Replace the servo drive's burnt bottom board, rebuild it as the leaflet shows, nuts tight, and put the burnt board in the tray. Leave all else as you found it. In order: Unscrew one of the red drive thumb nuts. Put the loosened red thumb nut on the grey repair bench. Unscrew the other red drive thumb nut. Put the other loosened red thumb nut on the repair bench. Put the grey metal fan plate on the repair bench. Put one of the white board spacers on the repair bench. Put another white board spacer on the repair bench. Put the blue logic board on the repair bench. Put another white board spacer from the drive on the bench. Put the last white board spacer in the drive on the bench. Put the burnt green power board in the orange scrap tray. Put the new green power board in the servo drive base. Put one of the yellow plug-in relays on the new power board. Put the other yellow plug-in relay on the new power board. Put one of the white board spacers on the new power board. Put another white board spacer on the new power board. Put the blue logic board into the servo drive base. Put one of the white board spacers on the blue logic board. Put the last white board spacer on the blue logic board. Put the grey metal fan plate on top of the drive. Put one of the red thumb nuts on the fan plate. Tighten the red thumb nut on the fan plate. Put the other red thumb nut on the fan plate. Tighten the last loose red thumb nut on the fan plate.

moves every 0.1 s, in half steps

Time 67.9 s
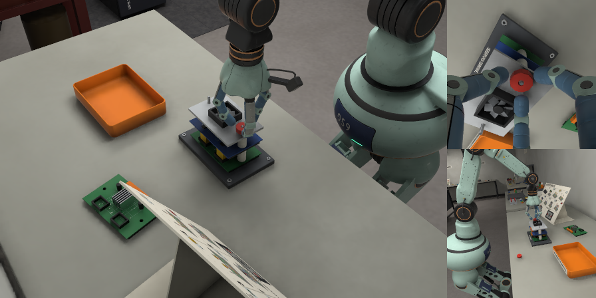C545 R510653421500600500418500443032t500476647i521512647m479512646e567538463

R500500500500608500500
R500500500498610499500
R500500500498610499500
R500500500500610500500
R500500500500608500500
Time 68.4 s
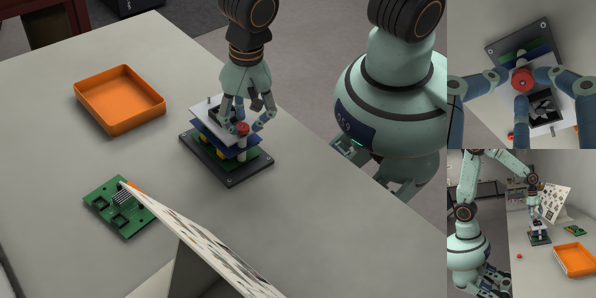C545 R511653421500600500409500542032t500476647i521512647m479512646e567539462

R500500500500608500500
R500500500500610500500
R500500500499610502500
R500500500499610502500
R500500500500608500500
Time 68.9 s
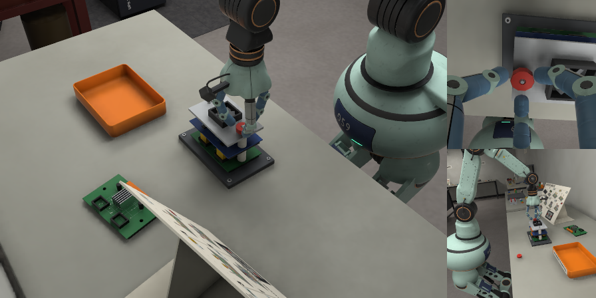C545 R510653421500600500490500600032t500476647i521512647m479512646e567538463

R500500500498608499500
R500500500498604499500
R500506500500580500500
R500512500500548500500
R500508500500522500500
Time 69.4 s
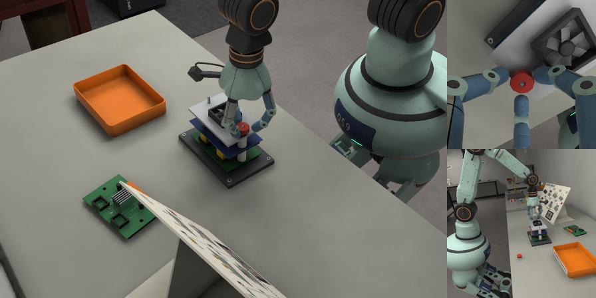C545 R510655421500600500558500581032t500476647i520512646m479512646e566539462

hold
hold
Rt500505500i496498500m504498500
hold
Rt500505500i496498500m504498500
Rt500501500i501500500m504497500
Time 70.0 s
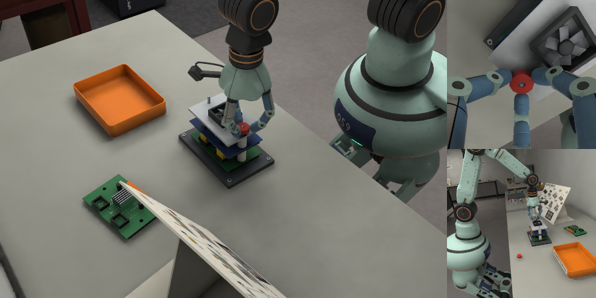C545 R510655421500600500559500581025t500480647i518511647m483510647e566539462

Ri501500500m504497500
Rt500503499i496498499m503498499
Rt500507497i491495496m506497496
Rt500508497m507496496
R500500500500494500500t500508497i491495496m508495496
R500500500500456500500
R500500500502414501500
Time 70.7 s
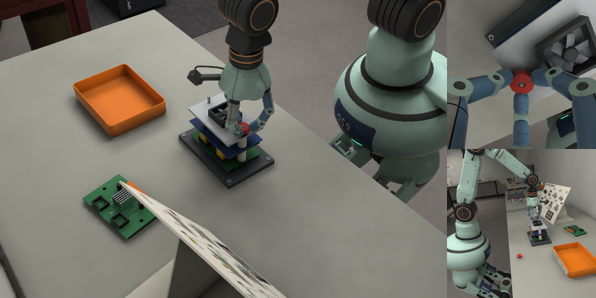C545 R510655421500600500539500592023t500481647i517511646m484509646e566539462

R500500500502398501500t500508497i492493496m509495496
R500500500500394500500t500509496i491492495m511495495
R500500500500394500500t500510496i490491495m512494494
R501500498500394500500i489491494
R501500498500392500500
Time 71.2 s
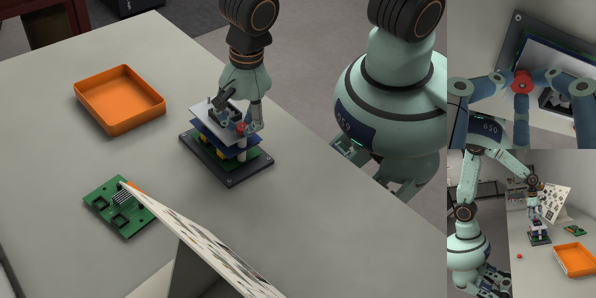C545 R510655421500600500443500582022t500482646i517511646m484509646e566539462

R500500500500392500500
R500500500502394501500i489490494m512493493
R501500498502394501500
R501500498501392498500
R501500498501394498500
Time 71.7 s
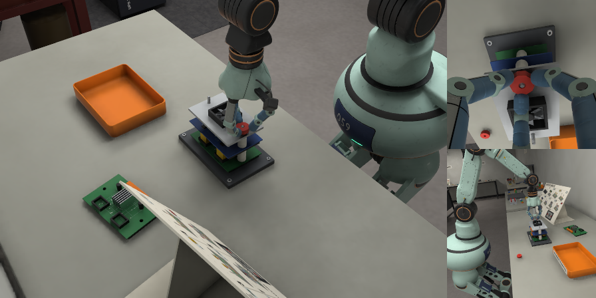C545 R510655421500600500400500494022t500482646i516511646m483509646e566539462

R501500498500394500500
R501500498500392500500
R501500498500392500500
R501500498502392501500
R501500498502392501500i491490495m514494494
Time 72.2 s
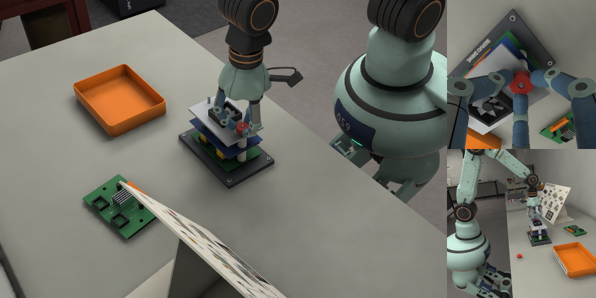C545 R510655421500600500453500412022t500481647i516510646m483509646e566539462

R501500498500392500500
R501500498500394500500
R503500499502394501500
R503500499502392501500
R503500499501394498500
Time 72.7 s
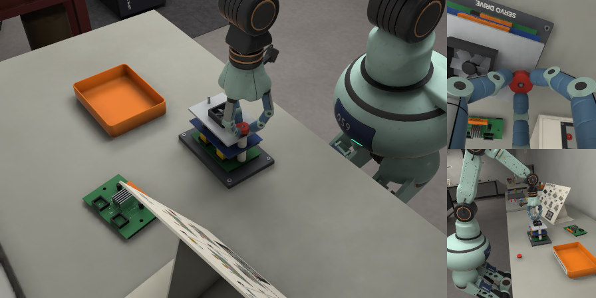C545 R510655421500600500550500413022t500480647i517509646m484509646e566539462

R502500501501394498500
R502500501500394500500
R502500501500392500500
R502500501502394501500
R500500500502392501500
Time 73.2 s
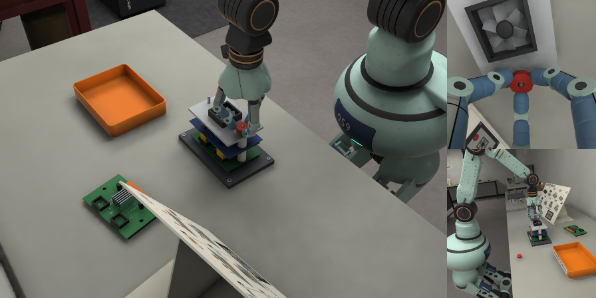C545 R510655421500600500600500496022t500480647i517509647m484509646e566539462

R500500500500400500500
R500500500500438500500
R500500500500478500500t499511495m511494494
Rt499509495i491493495m509495495
Rt499508496i493494496m507496496
Rt500506497i495495497m506497497
R500498500t500502499i498498499m502499499
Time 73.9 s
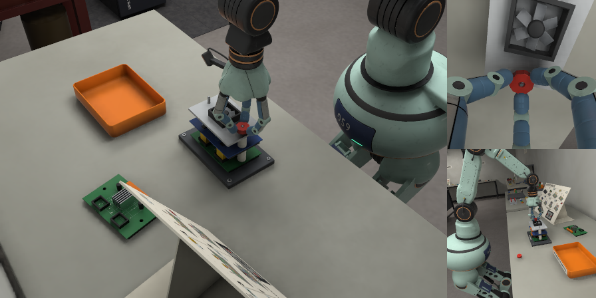C545 R510655421500600500594500534023t500480646i518509647m484509646e566539462

R500496500500502500500t500499500i501500500m499500500
R500494500500516500500t500497500i502501500m497501500
R500494500500534500500t500496500i503502500m497502500
R500494500500566500500
R500496500500596500500m498502500
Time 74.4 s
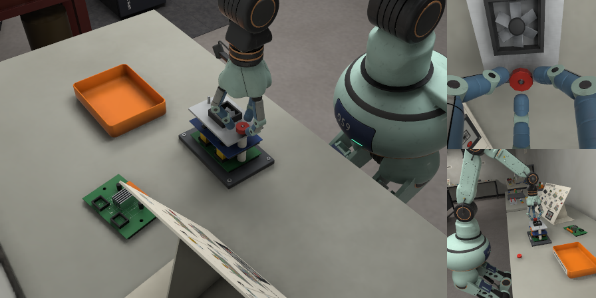C545 R510653421500600500600500496031t500476647i521511647m481511646e566539462

R500498500498608499500
R500500500497612501500m499501500
R500500500500612500500
R500500500500612500500
R500500500500614500500
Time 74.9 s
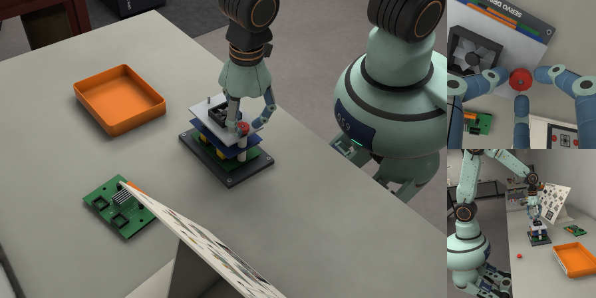C545 R510653421500600500544500410033t500476647i521512647m480512646e567538463

R500500500498612499500
R500500500498610499500
R500500500500612500500
R500500500500612500500
R500500500498612499500
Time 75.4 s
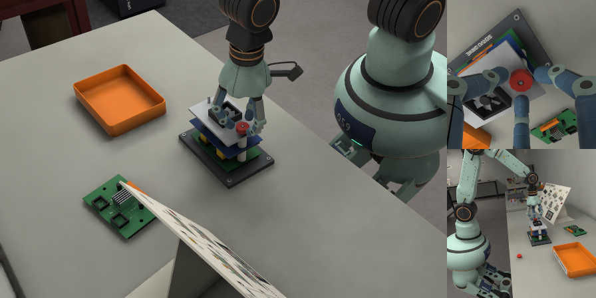C545 R510653421500600500444500417033t500476647i521512647m480512646e567538463

R500500500498614499500
R500500500500612500500
R500500500500612500500
R500500500498612499500
R500500500498612499500
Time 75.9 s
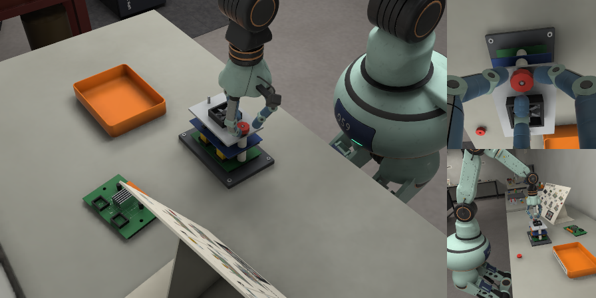C545 R510653421500600500400500510033t500476647i521512647m480512646e567538463

R500500500500612500500
R500500500500610500500
R500500500500612500500
R500500500500612500500
R500500500499610502500
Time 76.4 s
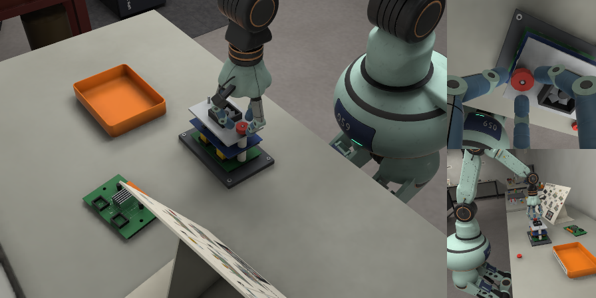C545 R510653421500600500460500591033t500476647i521512647m480512646e567539462

R500500500499612502500
R500500500500608500500
R500508500500582500500
R500514500500548500500
R500510500500522500500
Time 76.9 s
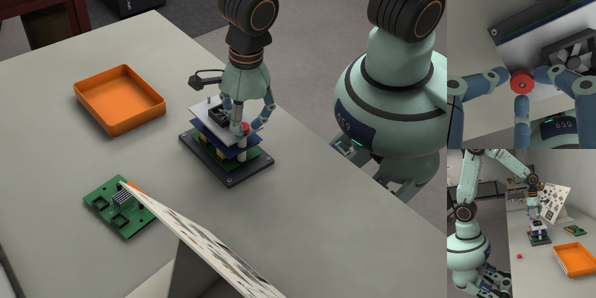C545 R510655421500600500532500595032t500476647i521511646m480512646e566539462

Ri500501500
hold
R500500500500500500500
hold
Ri502502500
Rt500505500i497499500m503498500
Ri497498500
Rt500505500m503498500
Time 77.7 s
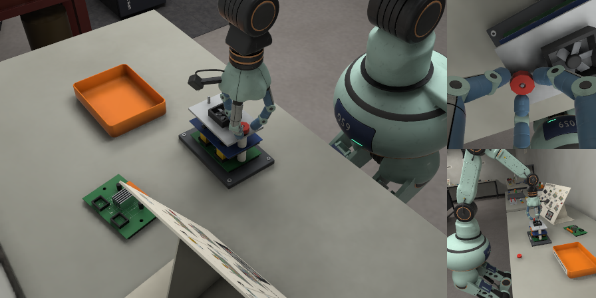C545 R510655421500600500533500594028t500479647i519511646m481511646e566539462

Rt500505500i501500500m504498500
Rt500500499m501499500
Rt500504498i495497498m504498498
Rt500507497i490494496m508495496
Rt500505499i493496498m505497498
R500500500500492500500t500505498m505496497
R500500500500454500500t500506497i492496497m507496497
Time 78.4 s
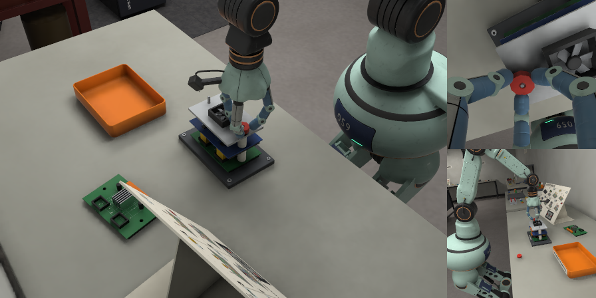C545 R510655421500600500526500597024t500481647i518511646m483510646e566539462

R500500500500414500500t500507497m508495496
R502500501500396500500i492494496
R502500501500392500500t500508497i491493496m510495496
R500500500500392500500i490492495m511495495
R500500500500390500500t500509496i490492494m512495494
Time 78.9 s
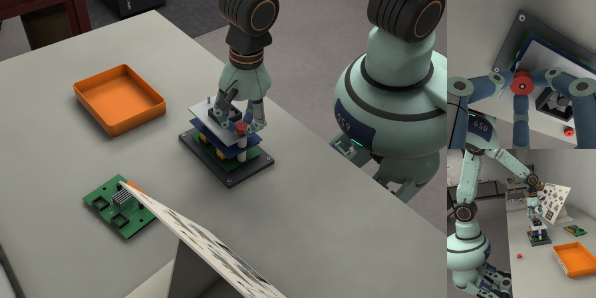C545 R510655421500600500434500575023t500482646i517511646m483509646e566539462

R500500500502390501500
R500500500502392501500
R500500500501392498500i490492495
R500500500501392498500
R501500498500392500500
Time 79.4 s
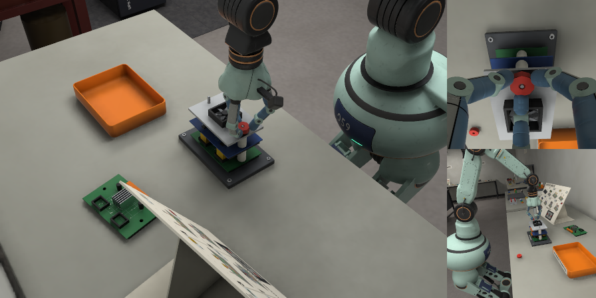C545 R510655421500600500402500482023t500482646i517511646m483509646e566539462

R501500498500392500500
R501500498502392501500
R501500498502392501500i492491495
R501500498500392500500
R501500498500392500500
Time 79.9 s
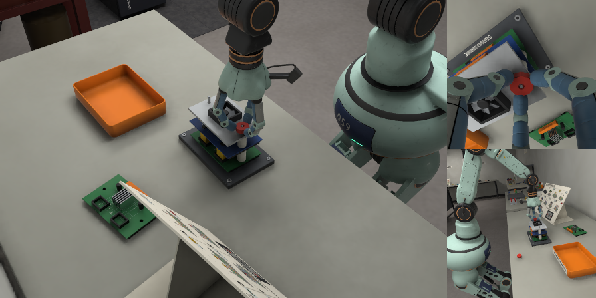C545 R510655421500600500465500406023t500481646i516510646m482509646e566539462

R501500498500392500500
R501500498502392501500
R501500498502392501500
R501498498500392500500
R501498498500390500500
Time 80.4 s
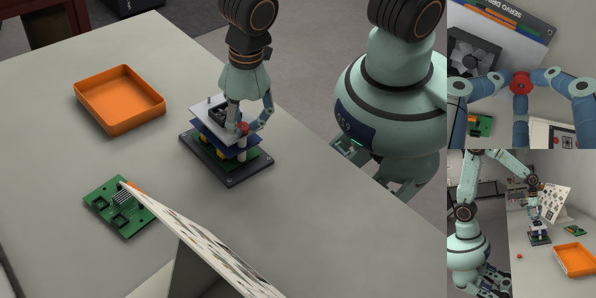C545 R510655421500600500562500421023t500481646i517509646m483509646e566539462

R503498499502390501500
R503498499502390501500
R501496498500392500500
R500496500500392500500
R502496501500400500500
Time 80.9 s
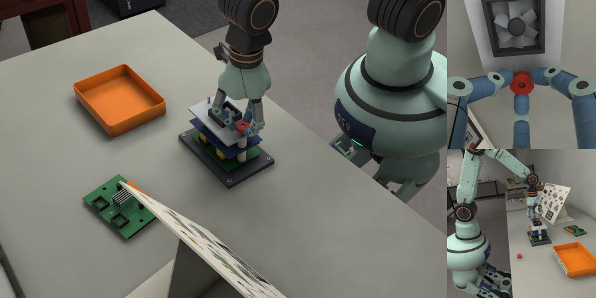C545 R510654421500600500599500513023t500481646i518509646m484509645e566539462

R502498501500438500500
Rt499510496m510495496
Rt499509496i491494496m508496497
R500500500500500500500t499507497i493496497m506496498
Rt499507497m506496497
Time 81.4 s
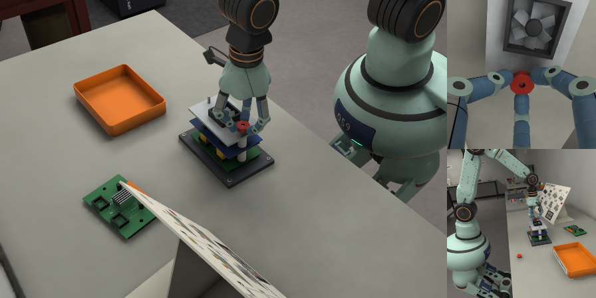C545 R510654421500600500595500530023t500481646i518509646m483510646e566539462

R500496500t499507497
R500482500t499507497
R503470499500502500500
R512474499500512500500
R524486496500526500500
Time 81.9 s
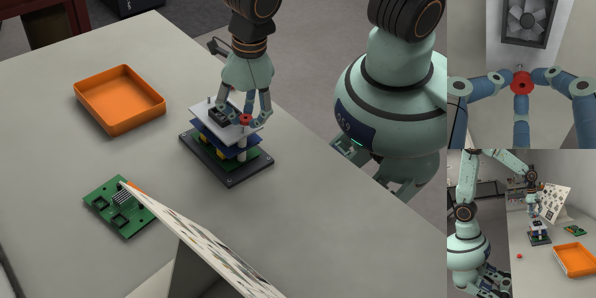C545 R512649421500600500597500524023t500481646i518509646m483509646e569537464

R543502493500554500500
R559514492501578498500
R561518493501592498500t499508497i491494496m509495496
R556522493498596499500t499509496i490493495m510494495
R552524493498600499500t499510496m510493495
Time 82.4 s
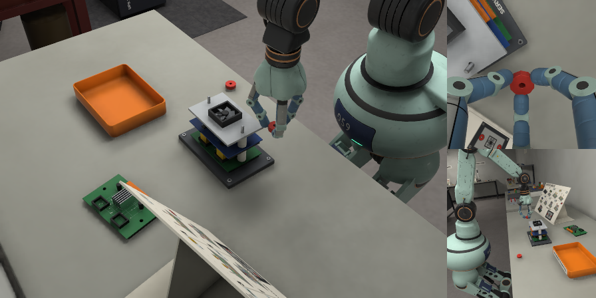C545 R527653419499600500585500448023t500481646i518509646m483509646e575535466

R549524494498600499500t499510496
R547524493498598499500t499510496
R545524494499598497500t499509496
R545526494499600497500
R543528493500600500500
